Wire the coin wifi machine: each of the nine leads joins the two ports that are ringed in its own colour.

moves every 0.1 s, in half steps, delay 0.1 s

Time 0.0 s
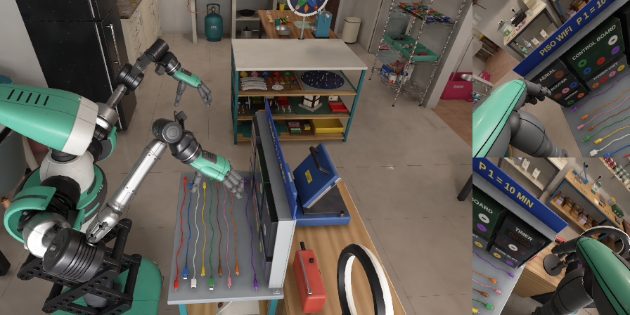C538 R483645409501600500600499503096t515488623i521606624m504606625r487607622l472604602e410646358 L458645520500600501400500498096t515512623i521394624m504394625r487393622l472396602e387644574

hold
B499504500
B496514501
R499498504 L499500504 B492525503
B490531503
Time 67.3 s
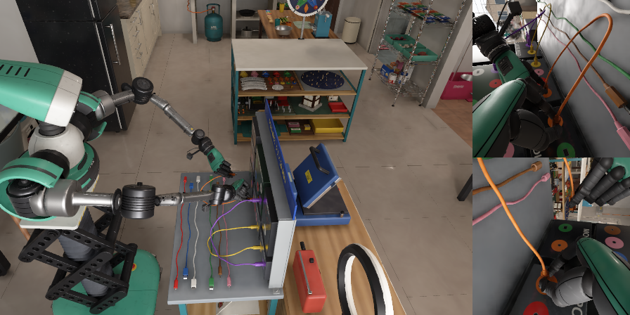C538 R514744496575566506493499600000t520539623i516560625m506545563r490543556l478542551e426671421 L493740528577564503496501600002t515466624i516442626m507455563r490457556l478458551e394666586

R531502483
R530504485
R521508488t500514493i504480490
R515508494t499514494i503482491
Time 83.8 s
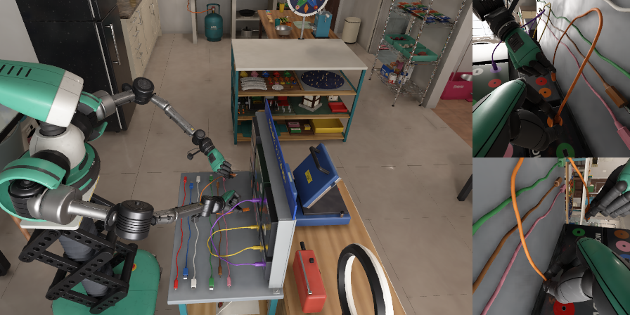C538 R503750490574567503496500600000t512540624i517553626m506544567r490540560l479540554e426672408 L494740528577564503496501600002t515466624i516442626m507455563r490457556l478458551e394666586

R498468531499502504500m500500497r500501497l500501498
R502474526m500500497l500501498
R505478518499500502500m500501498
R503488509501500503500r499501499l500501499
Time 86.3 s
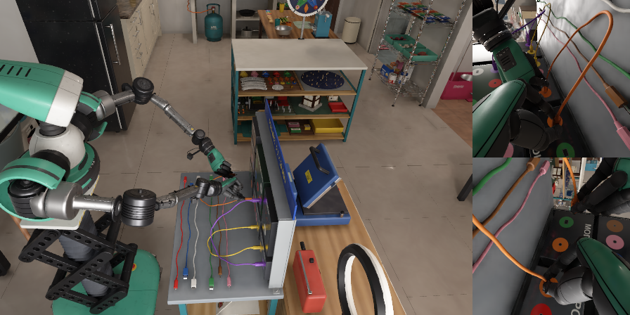C538 R507745498579560484521499598000t512537625i517552626m506545563r490542557l478541551e426674418 L494740528577564503496501600002t515466624i516442626m507455563r490457556l478458551e393666586

Rt504516495i502485494
Rt505518494i503483493
Rt505519493i504482492
Rt505521492i504480491m500500499
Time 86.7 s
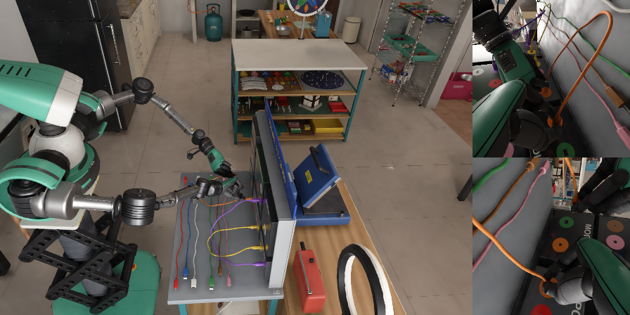C538 R507745498579560484521499598000t512537625i517551626m506545563r490543556l478541551e426675418 L494740528577564503496501600002t515466624i516442626m507455563r490457556l478458551e393666586

R508498496t505523491i504478490
R508498494500492500500
R511498491498484499500
R513498487498482499500
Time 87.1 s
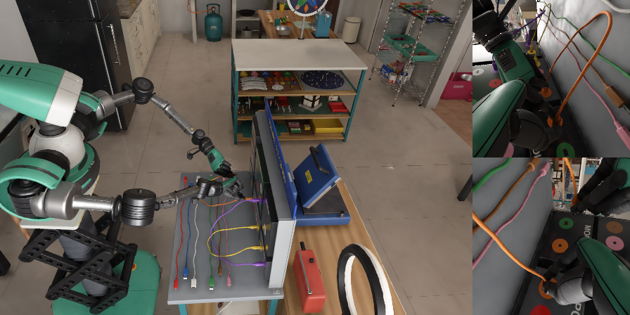C538 R507745498579560489515499599000t513538625i517551626m506545562r490543556l478541551e426674417 L493740528577564503496501600002t515466624i516442626m507455563r490457556l478458551e393666586

R514498488501484498500
R513498492501490498500
R513498494
hold
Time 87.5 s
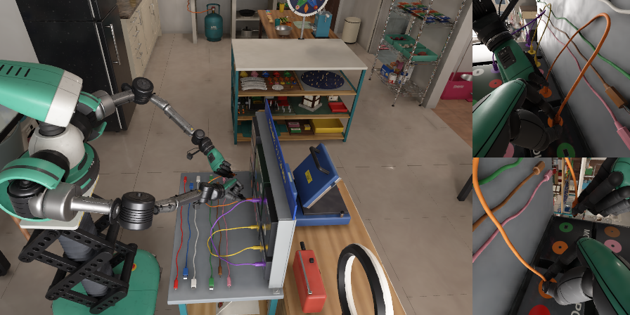C538 R508744497580560495507499600000t513537625i517551626m506545562r490543556l478541551e426674415 L493740528577564503496501600002t515466624i516442626m507455563r490457556l478458551e393666586

R512498495500500500500
hold
hold
hold
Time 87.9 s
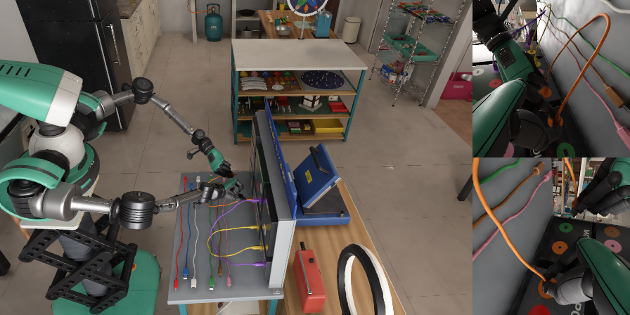C538 R508744497580560495507499600000t513537625i517551626m506545562r490543556l478541551e426674415 L493740528577564503496501600002t515466624i516442626m507455563r490457556l478458551e393666586

R516498497501498498500
R518498495
R516500497500498500500t504518493i503483492
Rt506513496i502489495m500500501
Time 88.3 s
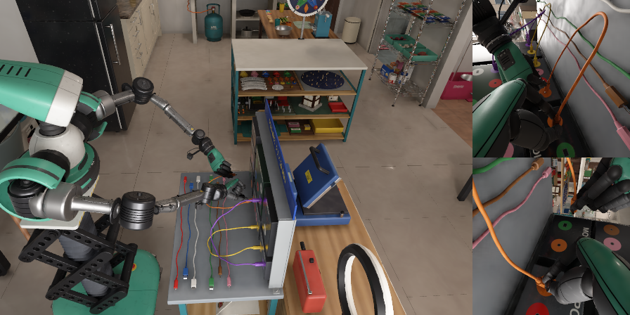C538 R510744496580560496506499600000t510542623i518546624m506545562r490543556l478541551e426674415 L494740528577564503496501600002t515466624i516442626m507455563r490457556l478458551e394666586

R501498498t506509498i501492497m500500502r500500501l500500501
Rt506507499i501496499m500500503r500499502l501499502
Ri501497499m500499504r500499503l501499503
Rt505503500i500502501m500499505r500499504l501499504
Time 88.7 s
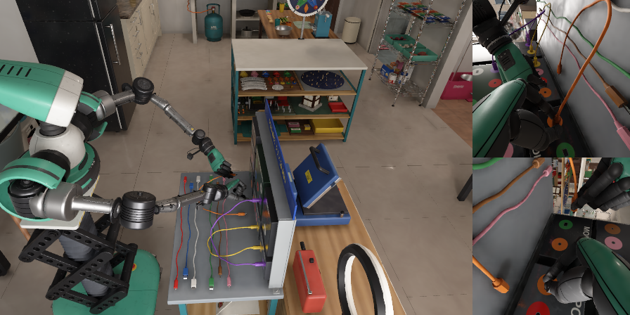C538 R510744496580560496505499600000t510540624i518548625m506544566r490542558l479541553e426674415 L494740528577564503496501600002t515466624i516442626m507455563r490457556l478458551e394666586

Rt505502500i499503501m500499506r500499505l500499504
Rt504503500i499501500m500500505r500499505l500499504
Rt504504499i500498499
Rt504506499i500495499m500500501r500500501l501500500
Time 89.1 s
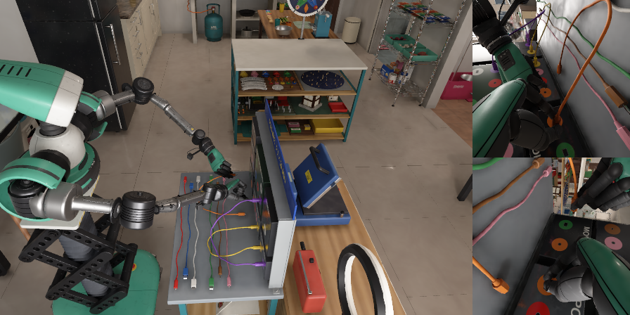C538 R510744496580560497505499600000t511541625i517551625m506543572r490541564l478539558e426674415 L494740528577564503496501600002t515466624i516442626m507455563r490457556l478458551e394666586

R498498499t504505498i501496499m500500499r500500499
R485494495499498502500t504501499i501500500m500500499r500500499
R469490486499494502500t503493500i499509501m500500501r500500501l500500501
R466502468499490504500t503488500i498515501m500500503r500500502l500500502
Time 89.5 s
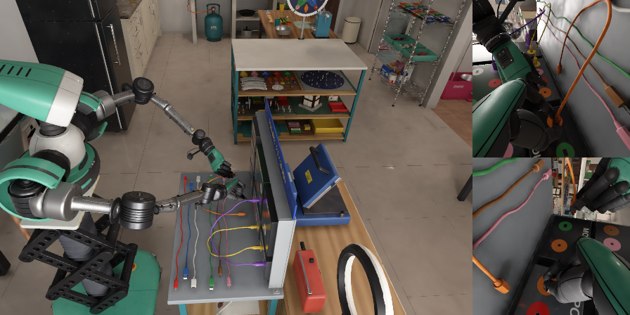C538 R507743495580560498503499600000t512539624i518550625m506543571r490541563l479539557e426672411 L494740528577564503496501600002t515466624i516442626m507455563r490457556l478458551e394666586

R471522453500488506500t503489500i498517501
R482534458500488506500i499510499r500500502
R492538474500490506500l500500501
R497524489t500499500
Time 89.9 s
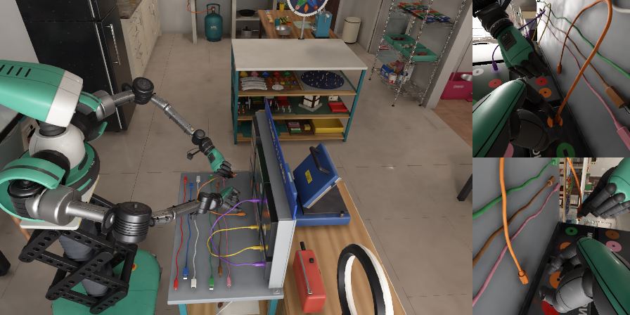C538 R503749487577563504495499600011t515528624i516565626m506544574r490541566l479539559e424675403 L494740528577564503496501600002t515466624i516442626m507455563r490457556l478458551e393666586

hold
hold
hold
R500500500
hold
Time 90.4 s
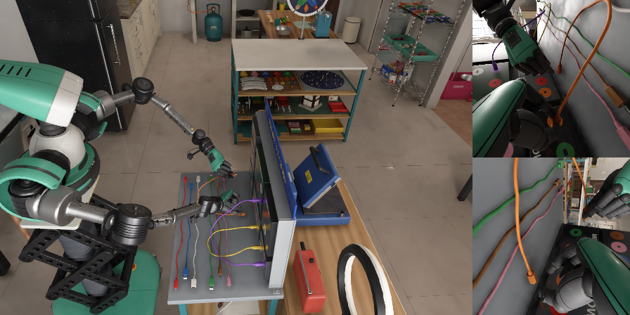C538 R503750487577564504495499600012t515528624i516566626m506544574r490541566l479539560e424676403 L494740528577564503496501600002t515466624i516442626m507455563r490457556l478458551e393666586

R499504502
R499512502500498500500
R498520499498496499500
R498526499
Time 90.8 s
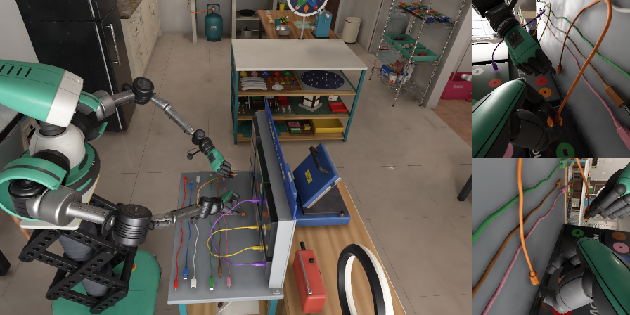C538 R503753487577564505493500600012t515528624i516566626m506544574r490541566l479539560e424678404 L494740528577564503496501600002t515466624i516442626m507455563r490457556l478458551e394666586

R500526500
R500522500
R501514498t500505500i500495500
R500510500
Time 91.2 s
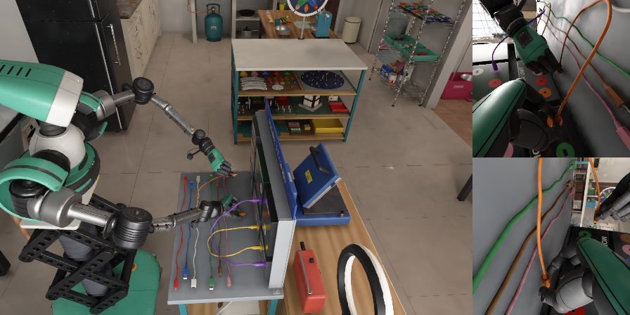C538 R503758487577564505493500600011t515529624i516565626m506544574r490541566l479539560e423682405 L494740528577564503496501600002t515466624i516442626m507455563r490457556l478458551e394666586

Ri500494500
Rt500504500i501493500
Rt500504500i501493499
Rt500504500i501491499
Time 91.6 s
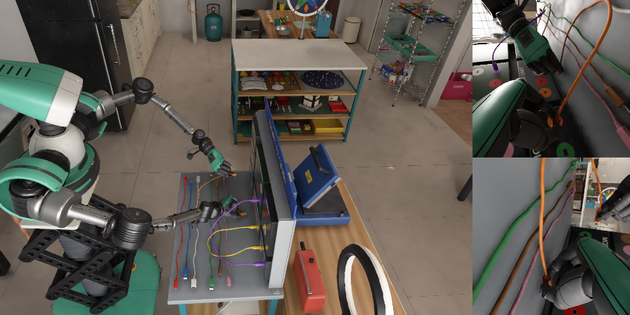C538 R503758488577563506493500600004t515534624i515560627m506544574r490541566l479539560e423683405 L494740528577564503496501600002t515466624i516442626m507455563r490457556l478458551e393666586

Rt500501499i501493498
Rt501506498i502489497m500500498r500500498l500500499
Rt501512496i503485494m500500497r500500497l501500497
Rt502514496i503485495m500500497
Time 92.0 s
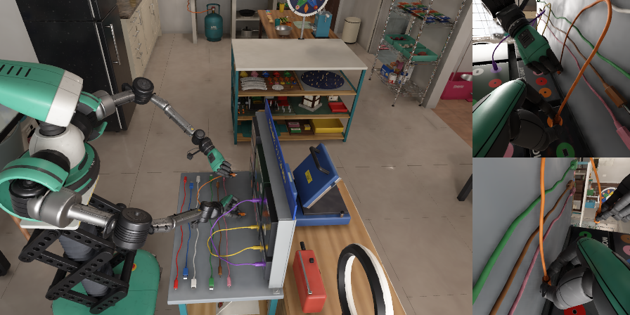C538 R503758488577563506493500600002t515534624i516558626m506544573r490541565l479539559e423683405 L494740528577564503496501600002t515466624i516442626m507455563r490457556l478458551e394666586

Rt501514496m500500497r500500497l501501497
R500496500t502518494i503481493m500500497r500500497l501500498
R502480507500500500500i503479492m500500497l500500498
R506464519501500498500t502516494i503482493m500500497r500500497l500500498
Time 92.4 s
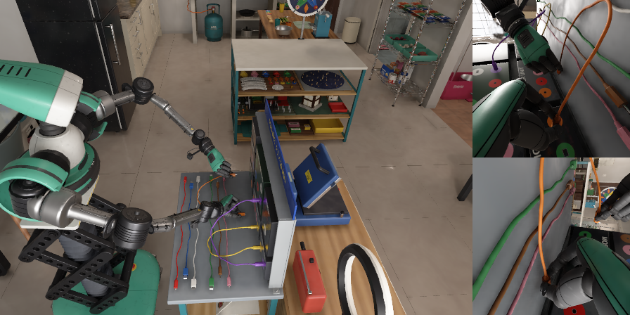C538 R503756488577563505493500600002t515534624i516557626m506544569r490540561l479540555e423681405 L494740528577564503496501600002t515466624i516442626m507455563r490457556l478458551e394666586

R510456528499502497500t501511497i502488496m500500497l500500498
R508460532499502497500t501509498i502490497m500500497r500501497l500501498
R512466529501502498500t501509497m500500497r500501497l500501498
R513472525m500500497l500501498
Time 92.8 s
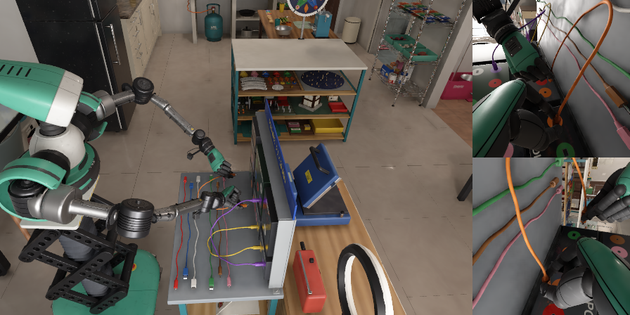C538 R505748494578562505494500600002t515534625i516558626m507544565r490541558l479541553e425675410 L494740528577564503496501600002t515466624i516442626m507455563r490457556l478458551e394666586

R513476519501502498500m500501498r499501498
R508484513
R504492506
hold
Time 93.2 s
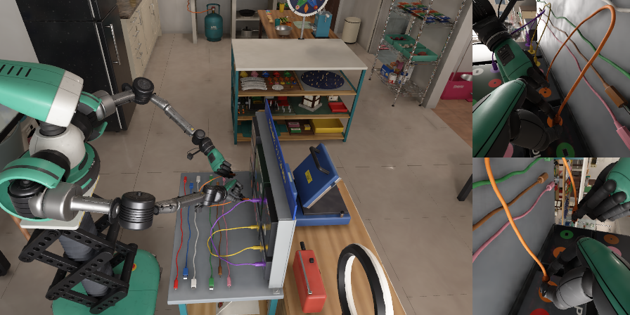C538 R507745497579561504495500600003t515534624i517558626m507545563r490542556l478541551e426672414 L494740528577564503496501600002t515466624i516442626m507455563r490457556l478458551e394666586

hold
hold
R506498500
R513498500502500501500
R513498500
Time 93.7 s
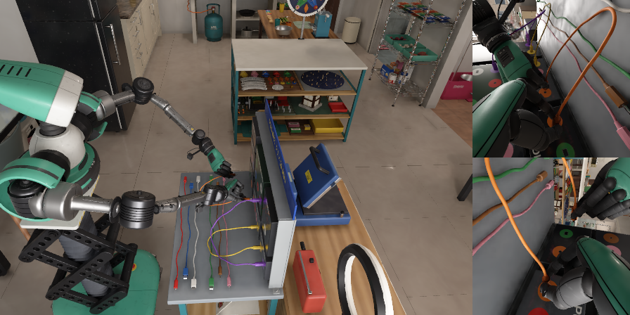C538 R509744497579562504495500600003t515534624i517558626m507545563r490542556l478541551e426672414 L494740528577564503496501600002t515466624i516442626m507455563r490457556l478458551e394666586

R508500501
R506500500t503510497r500501500l500501500
R506498500
R508498501
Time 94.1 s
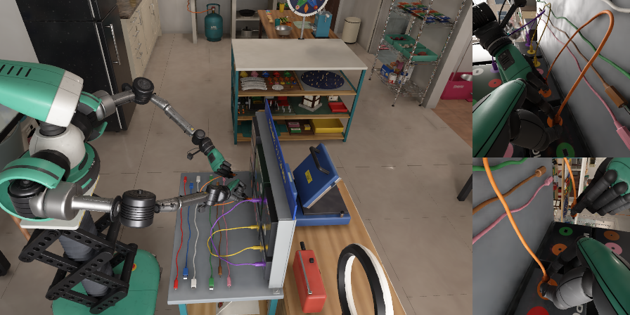C538 R510744497578562505495499600003t516534624i517558626m507545563r490542556l478542551e426673416 L494740528577564503496501600002t515466624i516442626m507455563r490457556l478458551e394666586

R509498499
R507500498t500511497i501488496
Rt499513496i501486495
Rt499515495i502484494
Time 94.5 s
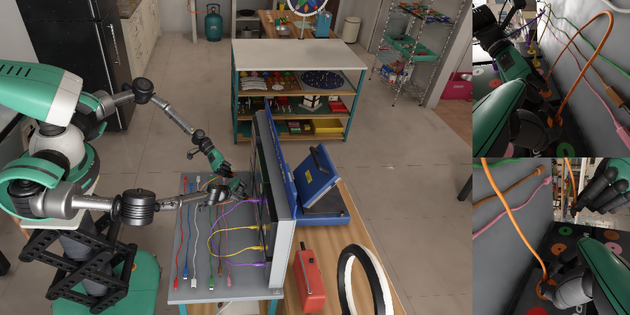C538 R511744497578562505495499600002t518534624i516557626m507545563r490543556l478542551e426673417 L494740528577564503496501600002t515466624i516442626m507455563r490457556l478458551e393666586

Rt500517494i503483493
R508500496t500521492i504478491
R510500495500496500500t501527489i505472487
R511500491500492500500t501528488i505472486
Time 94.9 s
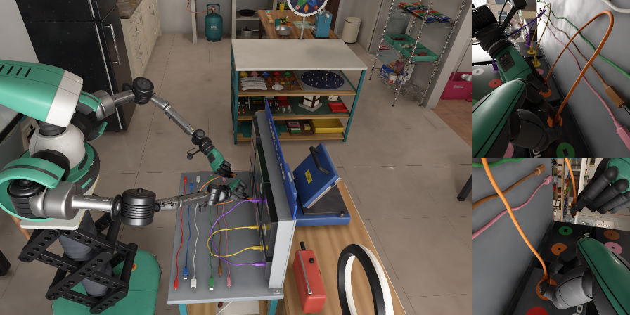C538 R511744497578562506493499600002t518535624i517557626m507545563r490543556l478542551e426673417 L494740528577564503496501600002t515466624i516442626m507455563r490457556l478458551e393666586

R514500490498492499500i505471486
R516498490498492499500
R515498492
hold
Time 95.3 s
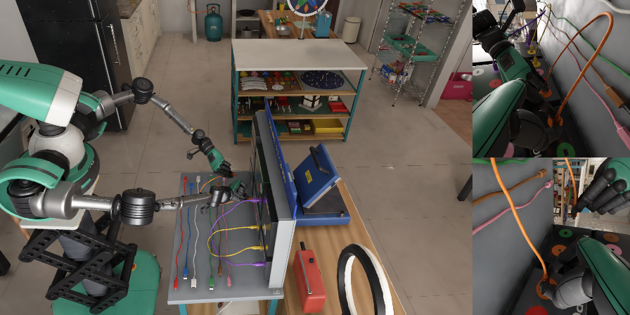C538 R512744497577562510487499599001t518535624i516557626m507545563r490543556l478542551e426673417 L493740528577564503496501600002t515466624i516442626m507455563r490457556l478458551e393666586

hold
hold
R515498492498498499500t501531485i507466482
R518498491496496499500t501532485i507465481r500501499
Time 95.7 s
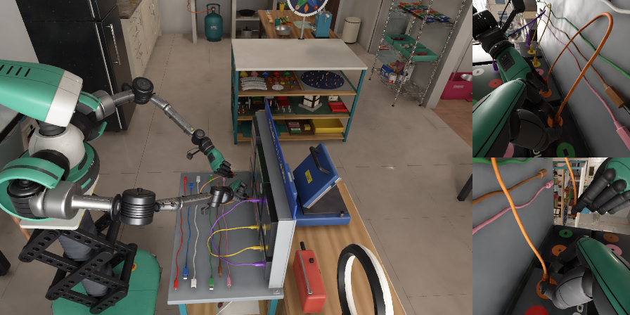C538 R512744497577563511486500599001t518535624i516557626m507545563r490543556l478542551e426673417 L493740528577564503496501600002t515466624i516442626m507455563r490457556l478458551e393666586

R520498490494496498500t501532484
R523498488494496498500i507465480
R522496490497498497500
Ri507464480
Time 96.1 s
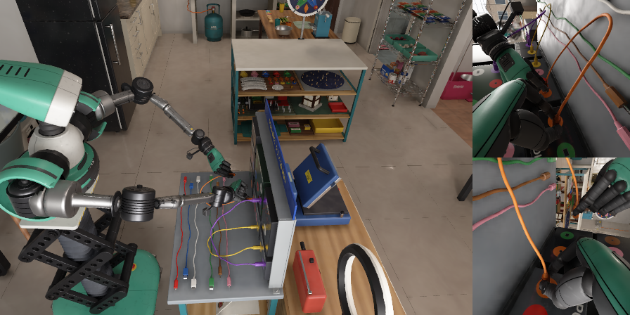C538 R512744497577563513482502598000t518536623i516558626m507545563r490543556l478542551e426672419 L493740528577564503496501600002t515466624i516442626m507455563r490457556l478458551e393666586

hold
hold
R522500490499500497500t500535482i508461476
R525500489i508460475
R525500487499500497500t502536481
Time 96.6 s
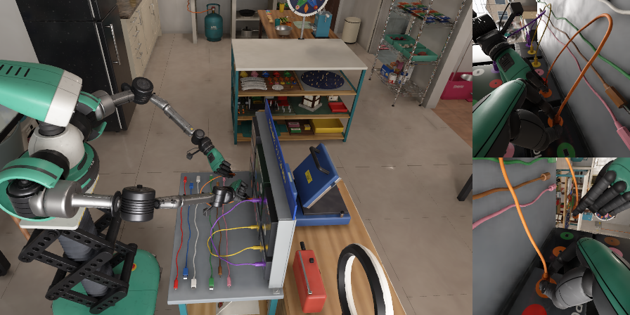C538 R512744496577563513481503598000t518536623i516558626m507545563r490543556l478542551e426672419 L493740528577564503496501600002t515466624i516442626m507455563r490457556l478458551e393666586

R527498488501500498500
hold
R526500490499502497500
R524500491
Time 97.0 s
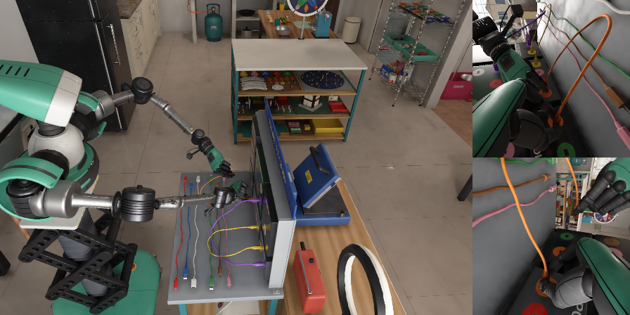C538 R513744496576563515479502598000t520539623i516560626m507545563r490543556l478542551e426673419 L493740528577564503496501600002t515466624i516442626m507455563r490457556l478458551e393666586

hold
hold
R521498488499500497500t499529484i509456475
R521498486499498497500i509457476
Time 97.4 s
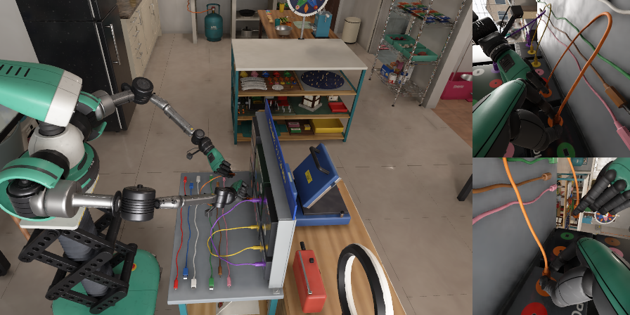C538 R513744496576563515478503598000t522542622i516562627m507545563r490543556l478542551e426673420 L493740528577564503496501600002t515466624i516442626m507455563r490457556l478458551e394666586

R521498486497496497500t499527486
R521498486497498497500t498526486i509457477
R521498486499500497500
hold
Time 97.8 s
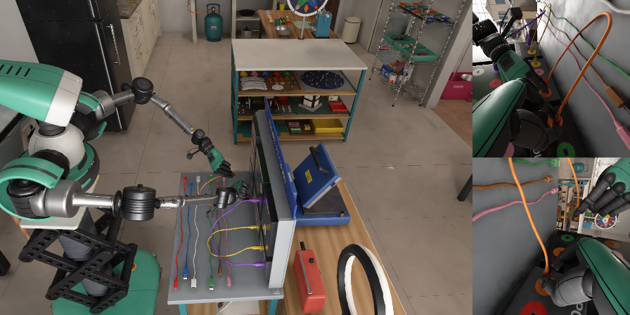C538 R513744496576563518474504596000t522543621i515563627m507545563r490543556l478542551e426673420 L493740528577564503496501600002t515466624i516442626m507455563r490457556l478458551e393666586

Rt497524488i509457478
hold
Rt497523489i509458479
R516500490501508498500t496521490i508459480
R511500493501512498500t496519491i508460481
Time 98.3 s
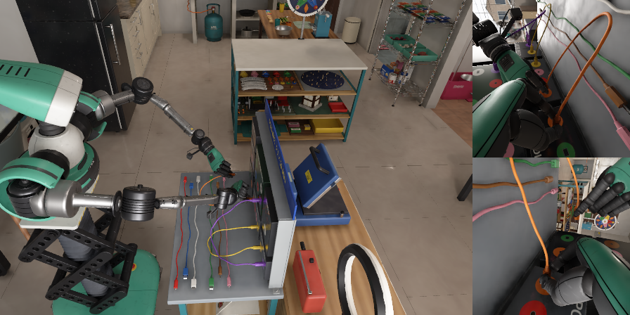C538 R513744496576563518475503597000t522543621i515563627m507545563r490543556l478542551e426673420 L493740528577564503496501600002t515466624i516442626m507455563r490457556l478458551e393666586

R508500496501514498500i508461482
R505502497503514499500t496519491i507462482
R503502499503514499500
R501502498503514499500i507464483
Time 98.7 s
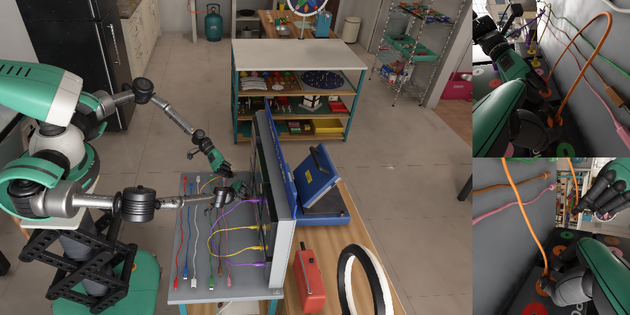C538 R513744496577562512483502598000t521540623i515561627m507545563r490543556l478542551e426672418 L494740528577564503496501600002t515466624i516442626m507455563r490457556l478458551e394666586

R501500498i506465484
hold
R503500497500502500500
Ri506467484
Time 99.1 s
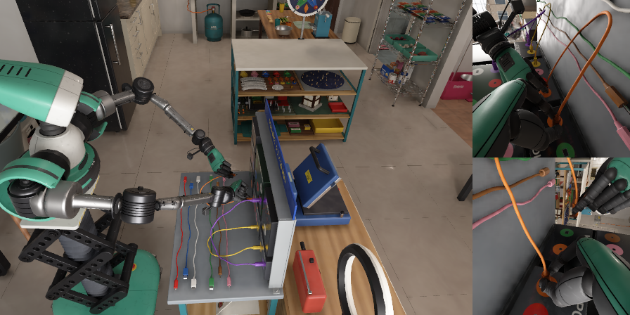C538 R513744496578562510486501599000t520539623i516560627m507545563r490543556l478542551e426672418 L494740528577564503496501600002t515466624i516442626m507455563r490457556l478458551e394666586

Rt498522490i505468485
R501500498500504500500t498521491i505470487
R497500497t498519491i505471487
R494498498500504500500t498519492i504472488
R494498500500506500500t498512495i503479492m500500499l500500499
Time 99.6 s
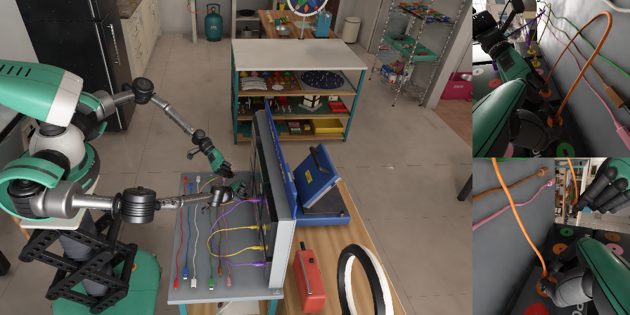C538 R512744496578562509488501599000t519538623i516560627m507545563r490543556l478542551e426672417 L494740528577564503496501600002t515466624i516442626m507455563r490457556l478458551e394666586

Rt498507498i501486496
Rt499509497i501487496
Rt501510497
hold
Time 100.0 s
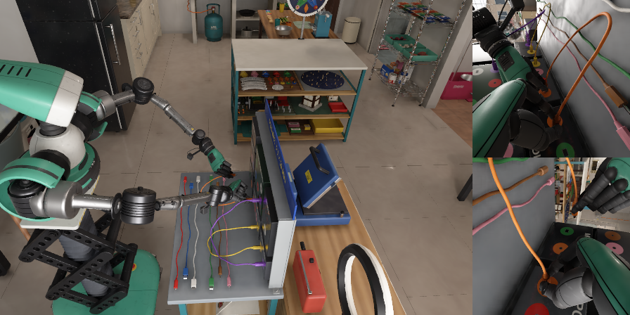C538 R512744496578562507491501600002t517535624i515559627m507545562r490543556l478542550e426671417 L494740528577564503496501600002t515466624i516442626m507455563r490457556l478458551e394666586

R497498501498498499500t502513496i503486496
R499498502487494500500t502517494i503484494
R501498503479490500500i503483494
R504496499477492501500t502520492i503479492
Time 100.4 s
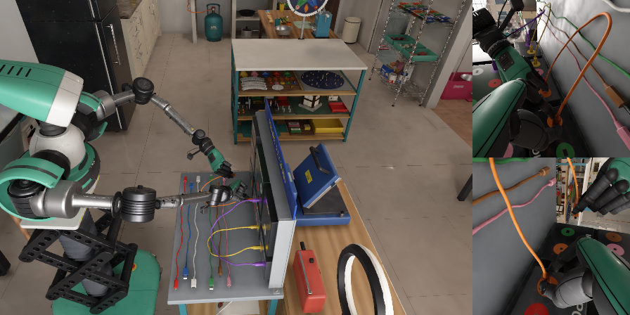C538 R512744496578563505488507599001t519536624i516559627m507545562r490543556l478542550e427667421 L494740528577564503496501600002t515466624i516442626m507455563r490457556l478458551e394666586

R507498498481494500500t501518493i502481493
R509498497485496499500t501516494i502483494
R515498494492498499500t501519492i504480492
R517498493t500522491i504476491
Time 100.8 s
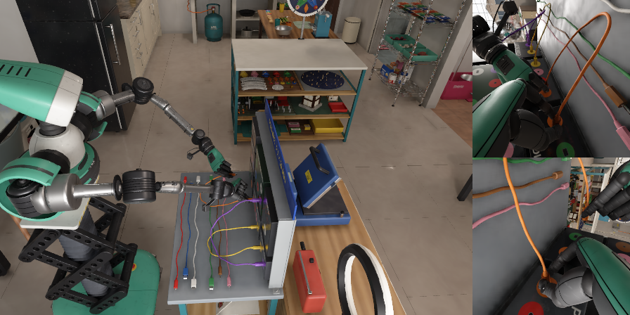C538 R512744497578563501483519597000t521537623i515560627m507545562r490543556l478542550e426663429 L493740528577564503496501600002t515466624i516442626m507455563r490457556l478458551e393666586

R517498493498500499500t500524489i505472488e499512502
R515500494t499526488i502468485
Rt501528486i502464482
Rt502529485i507463481
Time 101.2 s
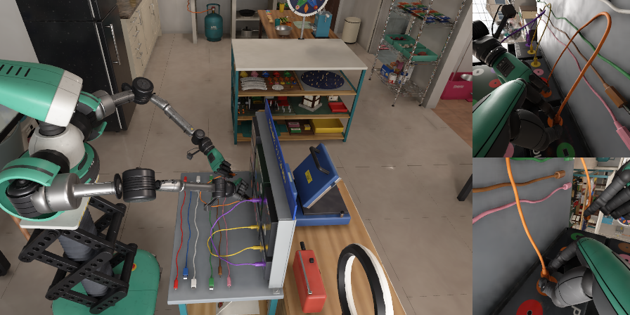C538 R513745497577564502481520596000t521540623i516561627m507545562r490543556l478542550e426664429 L493740528577564503496501600002t515466624i516442626m507455563r490457556l478458551e393666586

R513496492t501528485
Rt501526487i507465483
R509496490507506498500t500522489i507468485
R507496492516510497500t500520491i506470487
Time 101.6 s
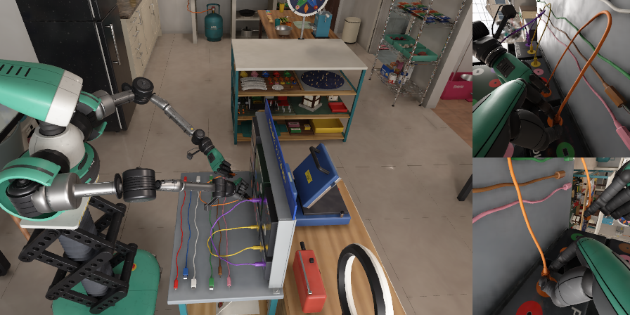C538 R513744497577564502481520596000t522540622i515561627m507545562r490543556l478542550e426664429 L493740528577564503496501600002t515466624i516442626m507455563r490457556l478458551e393666586

R502496492520510498500t499519492i505472488
R500496494520510498500t499518492i505473489
R497496495517508499500i505474490
R497498497515508499500t500518492i504475490
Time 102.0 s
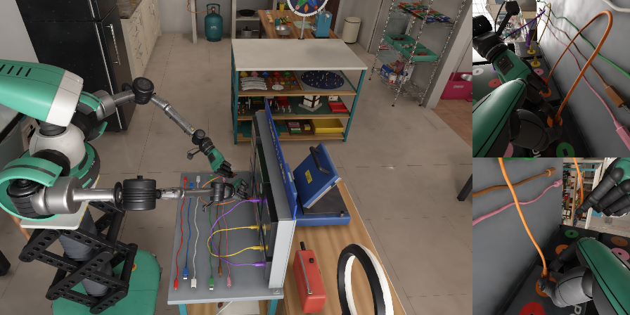C538 R512744497578563505488507599000t521539623i516560627m507545562r490543556l478542550e427669420 L494740528577564503496501600002t515466624i516442626m507455563r490457556l478458551e394666586

hold
R499498496504502499500i505476491
hold
Ri504477491
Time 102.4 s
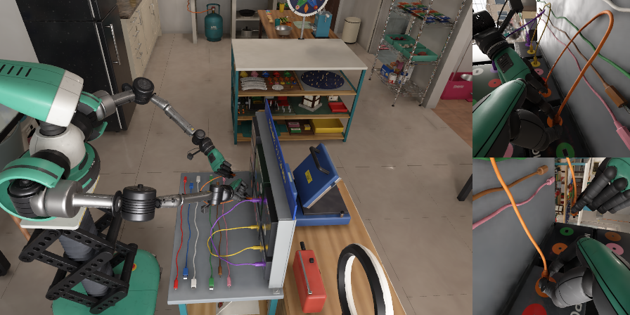C538 R512744497578563507490501599000t520538623i515560627m507545562r490543556l478542550e426671418 L494740528577564503496501600002t515466624i516442626m507455563r490457556l478458551e394666586

Rt501515494i504479492
Rt500511496i503483494
Rt499508497i502486496
R499498497t498507498i501489497
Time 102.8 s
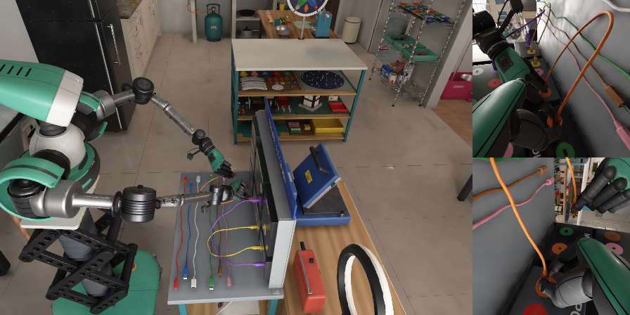C538 R512744497578563507490501599000t520537623i516560627m507545562r490543556l478542550e426671418 L494740528577564503496501600002t515466624i516442626m507455563r490457556l478458551e394666586

R497500497t498506498i501490497m500500501l501500501
R494500498t497502500i501492498m500500502r500499502l501499502
R494500500t498503499m500500503r500499503
R494498500m500499504r500499503l501499503
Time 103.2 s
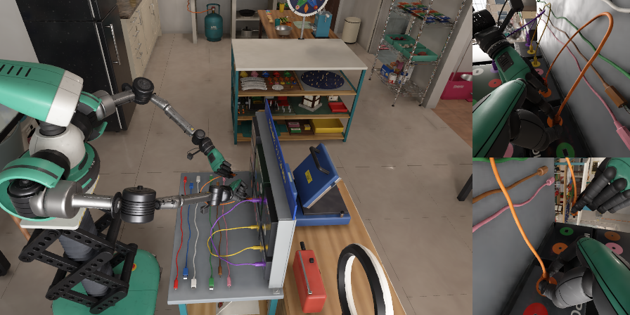C538 R512744496578562507490501600003t518534624i515559627m507545563r490543557l478541552e426671417 L494740528577564503496501600002t515466624i516442626m507455563r490457556l478458551e394666586

Rr500499502
hold
hold
R487500500502502501500t500504499m500500501r500500501
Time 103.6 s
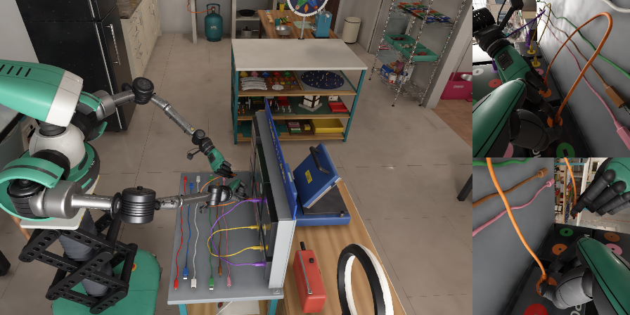C538 R511744496578562507490501600003t517534624i516558627m507544567r490542559l479541554e426671416 L494740528577564503496501600002t515466624i516442626m507455563r490457556l478458551e393666586

R475502500504502501500l500499501
R472512497506504502500i501494498m500500501
R478526497508504502500m500500501r500499501
R488544498508504502500
